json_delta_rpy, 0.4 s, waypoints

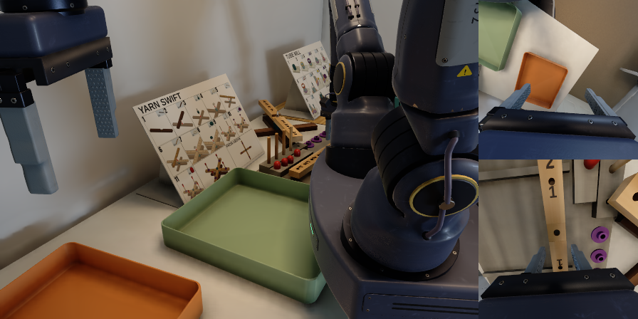R 59 -578 57, 0 0 -100, 83 -56 0, 51. L 419 324 405, 0 0 -100, 0 100 0, 110. Base. Camera 226 628 540, 12 -90 -42, -99 -12 -3

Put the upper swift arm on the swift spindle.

{"right": {"position": {"x": -0.8, "y": -0.9, "z": -24.2}, "rotation": {"roll": -0.1, "pitch": 0.0, "yaw": 0.0}}, "left": {"position": {"x": 0.0, "y": -0.1, "z": 0.1}}, "base": {"forward": 0.1, "left": 0.1, "turn_left": 0.0}}
